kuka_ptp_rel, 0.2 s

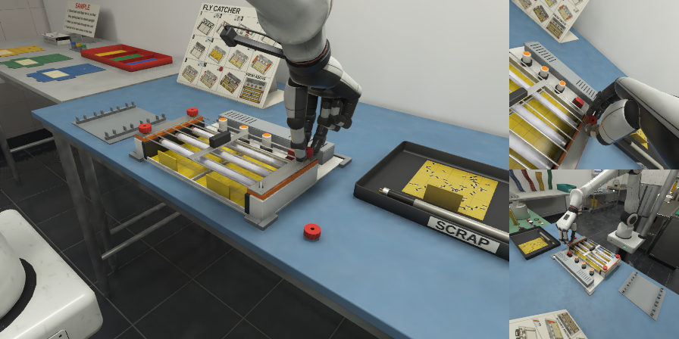R joints 26 8 114 28 38 -71, 595 -162 84, -2 1 -100, 99 13 -2, 17, tips 19 46 176, 34 82 177, 9 87 178, -15 61 79, -31 60 72. Torso joints 416. Base. Camera 77 -471 380, 66 55 -50, 65 -76 1

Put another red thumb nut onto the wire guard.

PTP_REL {A1 -2.06, A2 -1.79, A3 2.34, A4 -5.87, A5 -6.51, A6 17.07}
GRIP(2.1)
